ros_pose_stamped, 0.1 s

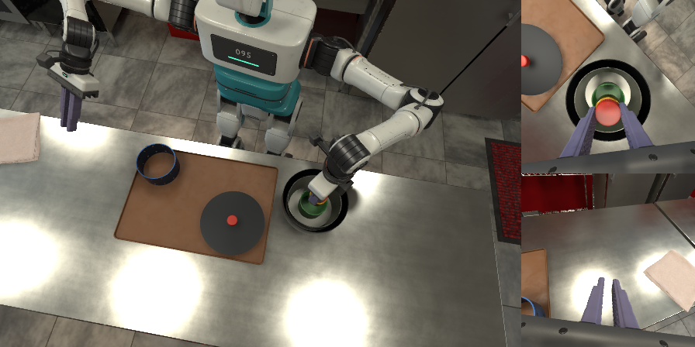R 515 -387 1148, 64 -18 -75, -26 -96 0, 14. L 450 341 1116, 0 0 -100, -89 45 0, 43. Camera 744 246 1883, -36 -10 -93, -34 94 3
right_pose: {position: {x: 0.5145, y: -0.3874, z: 1.1480}, orientation: {x: 0.926, y: -0.123, z: 0.353, w: 0.049}}
right_gripper: {position: 0.0145}
left_pose: {position: {x: 0.4499, y: 0.3410, z: 1.1161}, orientation: {x: 0.524, y: -0.852, z: 0.000, w: 0.000}}
left_gripper: {position: 0.0430}

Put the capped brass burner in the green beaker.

right_pose: {position: {x: 0.5145, y: -0.3872, z: 1.1480}, orientation: {x: 0.926, y: -0.123, z: 0.353, w: 0.049}}
left_pose: {position: {x: 0.4487, y: 0.3402, z: 1.0961}, orientation: {x: 0.523, y: -0.852, z: 0.000, w: 0.000}}
left_gripper: {position: 0.0334}
